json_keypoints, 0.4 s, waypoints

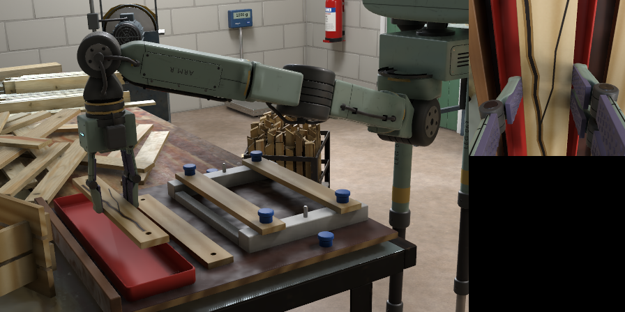R 897 8 93, 0 0 -100, -100 -2 0, 45. Camera 1198 1013 474, -45 -84 -29, -88 48 -4
{"arm": {"points": [896.4, 8.3, 212.9, 929.2, 8.7, 93.0, 864.0, 7.7, 92.9]}}

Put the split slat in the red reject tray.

{"arm": {"points": [901.6, 3.8, 167.9, 929.6, 3.8, 48.0, 873.8, 3.7, 47.9]}}
